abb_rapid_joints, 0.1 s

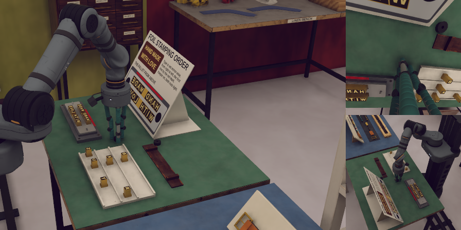R joints 37 -76 46 97 -11 43 -24, 495 153 5, -1 0 -100, 78 -62 0, 24. Torso joints 743. Base. Camera 80 -1230 853, 37 81 -47, 91 -40 2
MoveAbsJ [37.0,-75.7,45.7,97.3,-11.2,43.4,-24.1], vmax, fine, tool0;
g_MoveTo 24.2;
Set_torso [743.3];
Set_base [0.0,0.0,0.0];

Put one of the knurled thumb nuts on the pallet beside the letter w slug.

MoveAbsJ [37.0,-75.7,45.5,97.4,-11.3,43.6,-24.6], vmax, fine, tool0;
g_MoveTo 21.8;
Set_base [0.0,0.2,0.0];
